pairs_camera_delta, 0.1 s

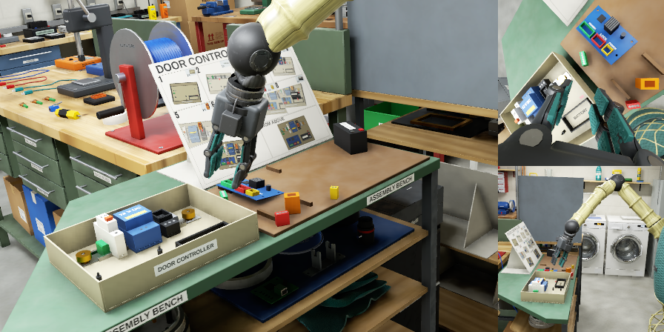R -40 5 1061, -21 83 52, 91 35 -20, 42. Camera 487, -10 -93 -35

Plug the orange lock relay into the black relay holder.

position x=+61 y=-1 z=+4 rotation rx=-2.4 ry=-8.5 rz=-12.9 grip=-1
